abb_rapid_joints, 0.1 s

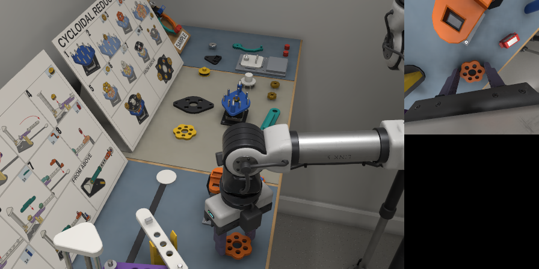R joints -107 98 94 90 81 86 58, 500 492 21, 0 -2 -100, -64 -77 1, 56. Torso joints 590. Camera 399 1013 697, 24 -74 -63, -95 -32 2
MoveAbsJ [-107.2,97.6,94.2,89.8,81.5,86.0,57.7], vmax, fine, tool0;
g_MoveTo 55.9;
Set_torso [590.2];

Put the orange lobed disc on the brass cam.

MoveAbsJ [-107.2,100.3,91.7,89.2,78.8,88.7,58.1], vmax, fine, tool0;
g_MoveTo 45.9;
